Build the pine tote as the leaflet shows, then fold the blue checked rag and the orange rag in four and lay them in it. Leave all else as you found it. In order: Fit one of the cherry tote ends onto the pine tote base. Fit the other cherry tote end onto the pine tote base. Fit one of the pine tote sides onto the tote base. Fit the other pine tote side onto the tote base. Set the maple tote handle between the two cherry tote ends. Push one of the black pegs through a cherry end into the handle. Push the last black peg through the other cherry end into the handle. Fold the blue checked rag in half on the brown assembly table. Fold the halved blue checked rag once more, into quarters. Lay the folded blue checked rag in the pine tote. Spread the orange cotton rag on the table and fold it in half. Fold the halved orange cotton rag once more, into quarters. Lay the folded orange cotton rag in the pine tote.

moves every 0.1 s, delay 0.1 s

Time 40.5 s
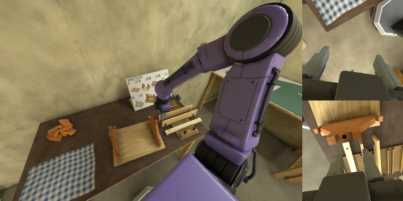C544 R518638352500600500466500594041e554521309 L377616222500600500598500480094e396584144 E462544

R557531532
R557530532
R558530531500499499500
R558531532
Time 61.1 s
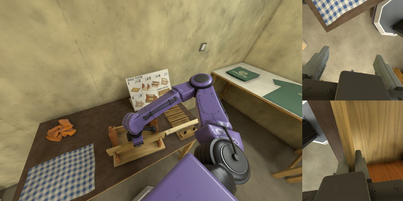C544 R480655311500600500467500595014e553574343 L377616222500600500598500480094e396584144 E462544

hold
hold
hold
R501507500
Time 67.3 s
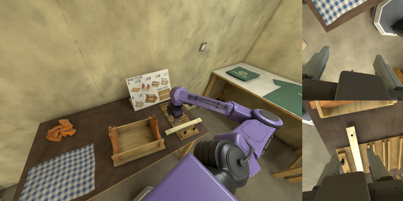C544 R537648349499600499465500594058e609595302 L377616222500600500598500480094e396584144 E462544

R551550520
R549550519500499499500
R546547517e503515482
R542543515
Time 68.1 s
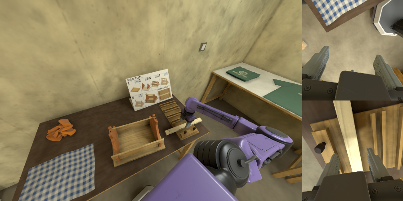C544 R563674359500600499464501593058e611602293 L377615222500600500598500480094e396584144 E462544

R503503501501500500500
hold
hold
hold
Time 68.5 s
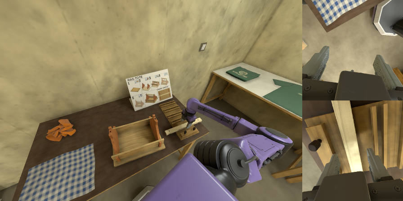C544 R564675359500600500464500593058e611602292 L377615222500600500598500480094e396584144 E462544

R499504499500499500500
R498509498
R498516498
R498520499500499500500
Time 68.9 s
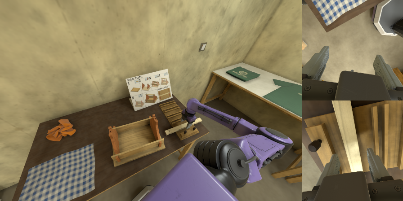C544 R564677359500600500463500593058e611602293 L377615222500600500598500480094e396584144 E462544

R499520499e497504504
R500517500
R500511500
hold
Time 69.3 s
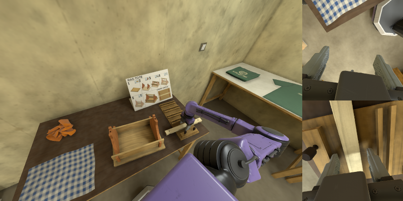C544 R563683359500600500462500593058e610603294 L377616222500600500598500480094e396584144 E462544

hold
R500500500500500500460
R500500500500500500460
R500500500500500500460
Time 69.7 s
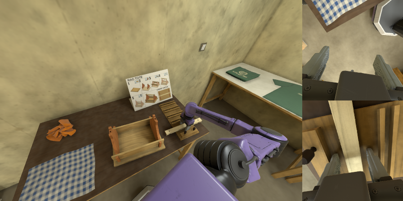C544 R563684359500600500462500593029e610603294 L377616222500600500598500480094e396584144 E462544

hold
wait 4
R500492500
R500482500
R500467500
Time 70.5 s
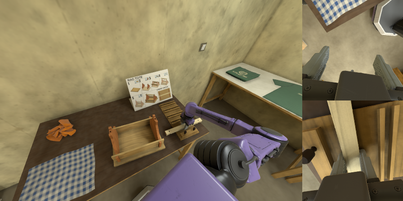C544 R563682359500600500462500593030e610603293 L377616222500600500598500480094e396584144 E462544

R500455499e504496492
R500446500e504495492
R500441500e504493494
R500438500e503490498
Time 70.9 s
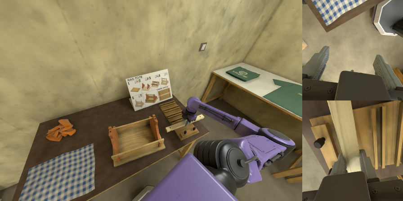C544 R563669359500600500462500593030e611602291 L377616222500600500598500480094e396584144 E462544

R500437500e503489500
R500437500
R498437499
R492438497
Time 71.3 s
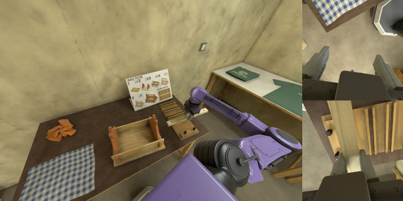C544 R563650359500600500462500593030e612599290 L377616222500600500598500480094e396584144 E462544

R483440495
R468450491
R453462487499501500500
R439477483
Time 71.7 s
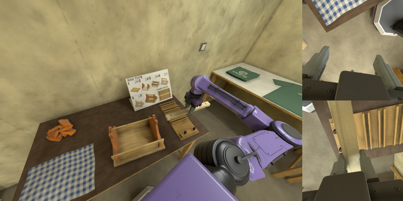C544 R556631357500600500463500593030e612592296 L377616222500600500598500480094e396584144 E462544

R432488481500501500500
R428495480500501500500
R428498479
R427499478
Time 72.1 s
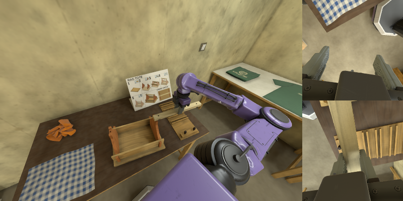C544 R534628351501600500464500593030e606586310 L377616222500600500598500480094e396584144 E462544

R427499478500501501500
R427499479
R427499479500501501500
R427499479500501501500
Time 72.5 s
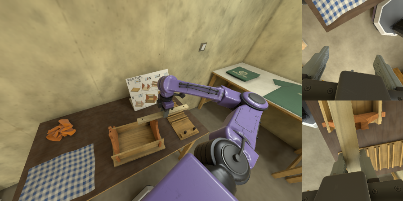C544 R512628344501600500465500594030e593580325 L377616222500600500598500480094e396584144 E462544

R427499479
R427499479500501501500
R428499479500501501500
R432500480e433485524
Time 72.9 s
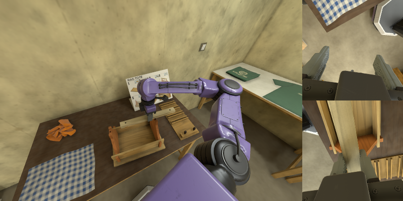C544 R489628337501600500466500594030e573573338 L377616222500600500598500480094e396584144 E462544

R440502483500501501500e440492518
R457507488
R474512493
R489511497
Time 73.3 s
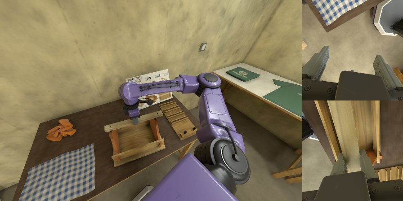C544 R474630333501600500467501594030e557572342 L377616222500600500598500480094e396584144 E462544

hold
R500503500
hold
hold
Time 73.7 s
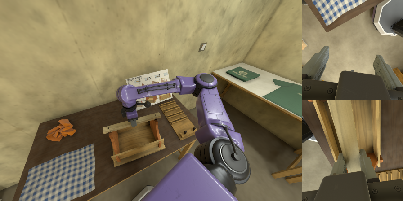C544 R473632332500600500467500594030e556573343 L377616222500600500598500480094e396584144 E462544

hold
R499505500
R499509500499500500500
R500512500
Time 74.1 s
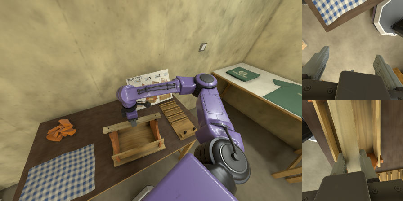C544 R473633332500600500467500594030e556573343 L377616222500600500598500480094e396584144 E462544

R500511500
R501510501
R501509500
R500507500
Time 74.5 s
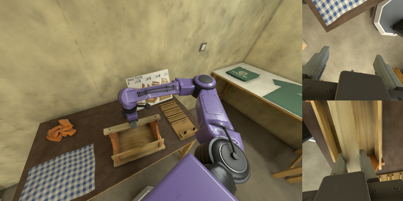C544 R473636332500600499467501594030e556574343 L377616222500600500598500480094e396584144 E462544

R499504499
R499502499
R500501499
R500503500
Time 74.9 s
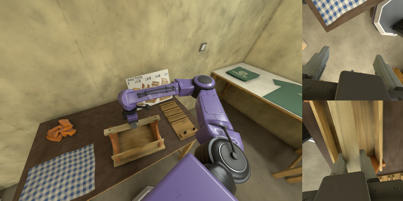C544 R472638332500600499467501594030e555575343 L377616222500600500598500480094e396584144 E462544

R500505500
R500505500
hold
hold
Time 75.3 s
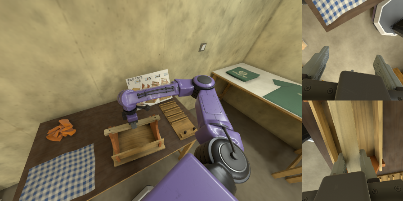C544 R472638333500600500467500594030e555575343 L377616223500600500598500480094e396584144 E462544

hold
R500502500499500500528
R500500500
hold
R500496500
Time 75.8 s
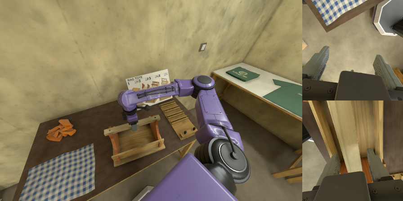C544 R472638332500600499467501594058e555575343 L377616222500600500598500480094e396584144 E462544

R501491499
R501482499
R501470500e502489498
R505460501500501500488e506484496
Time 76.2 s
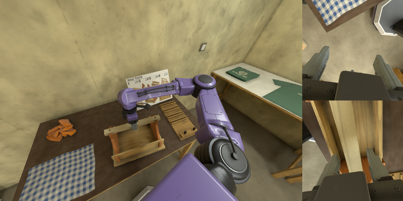C544 R473634332500600499467501594058e556573343 L377616222500600500598500480094e396584144 E462544

R520462503500503500500e521487493
R538471506500504500500e539493489
R555486508500506499500e555505485
R566499510500507499500
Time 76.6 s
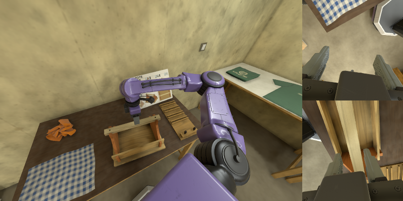C544 R481623334500600499470501595046e566570340 L377616222500600500598500480094e396584144 E462544

R571508510500507499500
R572512510500508499500
R571513510500508499500
R571513510500508499500
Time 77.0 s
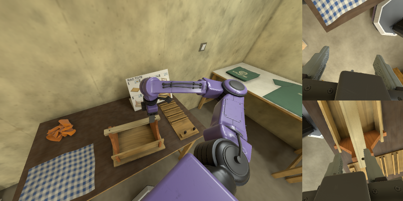C544 R503626337500600499478500598046e586577330 L377616222500600500598500480094e396584144 E462544

R571513510500508499500
R572513510500508499500
R572514510500508499500
R572514510500507499500
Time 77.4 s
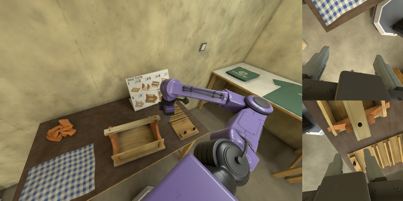C544 R522629340500600500485500599046e600584318 L377616222500600500598500480094e396584144 E462544

R572513510500507499500
R573513510500508499500
R573513510500508499500
R573514510500508499500
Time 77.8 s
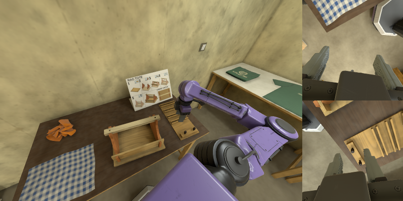C544 R547634344499600500494500600046e613594294 L377616222500600500598500480094e396584144 E462544

R572515510500508499500
R570518510500507499500
R563526509500507499500
R554537507500506499500
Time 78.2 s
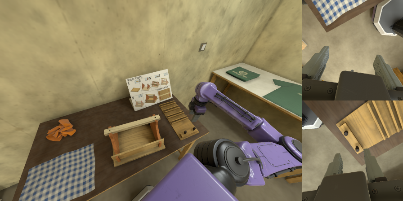C544 R568639348499600500502500600046e614600279 L377616222500600500598500480094e396584144 E462544

R539547505
R525555503
R513557502e494519488
R505555501501501499500e498506493
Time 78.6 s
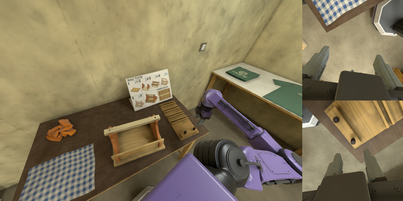C544 R578652349499600499506501600046e613606274 L377616222500600500598500480094e396584144 E462544

R502545500e502495497
R501534499e502495499
R501520499
R501510500
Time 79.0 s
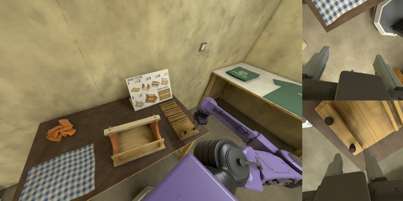C544 R579666349500600500507500600046e613607272 L377616222500600500598500480094e396584144 E462544

hold
hold
hold
R499507499e501495502
R498515499e503490504
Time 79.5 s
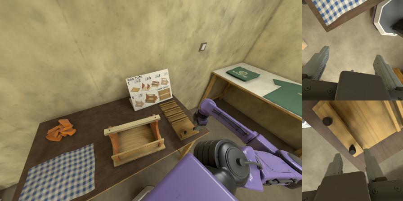C544 R579667349500600500507500600046e613607272 L377615222500600500598500480094e396584144 E462544

R498521499e502493505
R498522499
R499515500
R500509500
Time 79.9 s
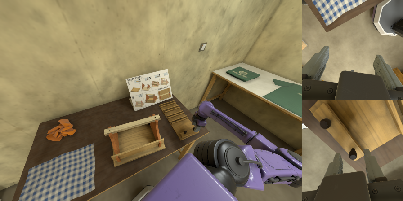C544 R578673349500600500507500600046e613605273 L377616222500600500598500480094e396584144 E462544

R500503500
R500501500500500500460
R500500500500500500460
R500500500500500500460
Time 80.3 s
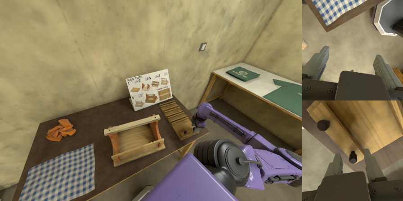C544 R578674349500600500507500600041e613605273 L377616222500600500598500480094e396584144 E462544

hold
hold
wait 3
R500492500
R500482500
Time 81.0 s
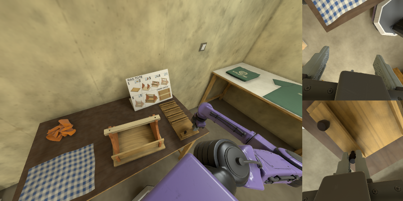C544 R578674349500600500507500600015e613605273 L377616222500600500598500480094e396584144 E462544

R500467500e503491498
R500455500e504487498
R500446500e504484500
R500441499e505480501
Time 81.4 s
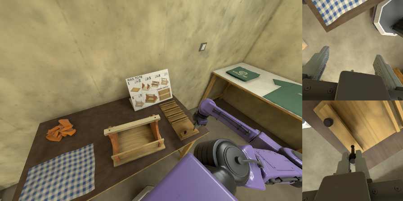C544 R578662349500600501507499600015e614602273 L377616222500600500598500480094e396584144 E462544

R498439499e505479503
R495438499e505477506
R486440497e504474512
R474444495e503474517
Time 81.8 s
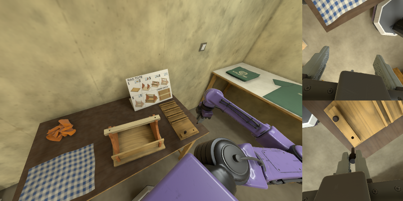C544 R578646348500600501507499600015e615597273 L377616222500600500598500480094e396584144 E462544

R458454492e502475523
R444465490e499478532
R434477488
R430484486
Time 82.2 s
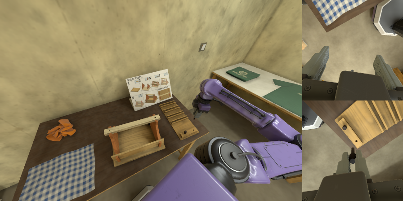C544 R562630346500600501507499600015e616588282 L377616222500600500598500480094e396584144 E462544

R428488485
R427489485
R426489485
R426489485
